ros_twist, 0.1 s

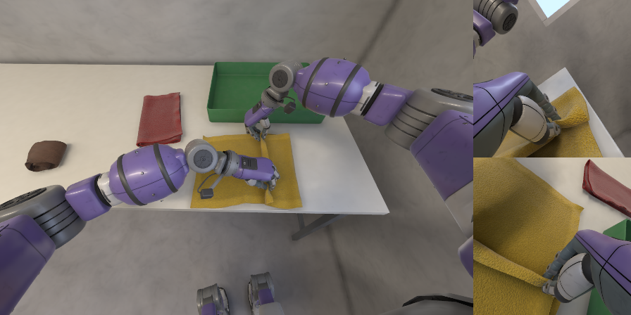R 535 -182 31, -8 -29 -95, 25 92 -30, 1, tips 16 39 124, 22 54 126, 5 55 125, -13 54 123. L 343 -145 33, -7 -38 -92, 19 90 -38, 0, tips 14 -40 124, 21 -55 126, 3 -53 125, -14 -54 122. Base. Head -12 56. Camera 161 -15 487, 55 -12 -83, -21 -98 0

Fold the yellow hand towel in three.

right_twist: {linear: {x: -0.001, y: -0.005, z: 0.007}, angular: {x: 0.16, y: -0.13, z: 0.00}}
right_gripper: {position: 0.044}
right_thumb: {thumb_x: -0.002, thumb_y: -0.039, thumb_z: -0.006}
right_index: {index_x: 0.004, index_y: 0.053, index_z: -0.009}
right_middle: {middle_x: -0.023, middle_y: 0.052, middle_z: -0.005}
right_ring: {ring_x: 0.004, ring_y: -0.033, ring_z: -0.008}
left_twist: {linear: {x: -0.002, y: -0.004, z: 0.011}, angular: {x: 0.27, y: -0.07, z: -0.01}}
left_gripper: {position: 0.044}
left_thumb: {thumb_x: 0.005, thumb_y: 0.050, thumb_z: -0.008}
left_index: {index_x: -0.005, index_y: -0.030, index_z: -0.001}
left_middle: {middle_x: 0.003, middle_y: -0.037, middle_z: -0.003}
left_ring: {ring_x: 0.014, ring_y: 0.014, ring_z: 0.006}
cmd_vel: {linear: {x: 0.000, y: 0.000}, angular: {z: 0.00}}
head: {pan: 0.00, tilt: 0.00}
